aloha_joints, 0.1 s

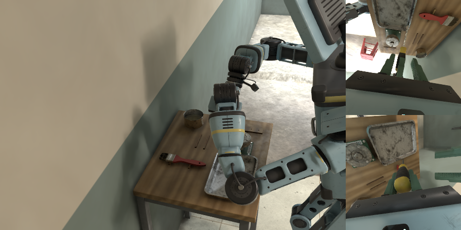R joints 95 33 -77 112 -92 67 -102, 429 -9 230, 10 54 -84, -3 84 54, 29. L joints 75 30 -43 116 -96 96 160, 422 69 274, 9 -52 -85, 99 -2 12, 44. Torso joints 495. Base. Camera 209 1133 1053, 30 -76 -57, -94 -33 -7
[1.315, 0.526, -0.744, 2.021, -1.683, 1.683, 2.801, 0.40, 1.663, 0.584, -1.349, 1.961, -1.603, 1.168, -1.788, 0.26, 0.495, 0.000, 0.000, 0.000]

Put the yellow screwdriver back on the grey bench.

[1.314, 0.519, -0.743, 2.017, -1.684, 1.677, 2.817, 0.40, 1.661, 0.580, -1.347, 1.953, -1.597, 1.165, -1.818, 0.01, 0.495, 0.000, 0.000, 0.000]
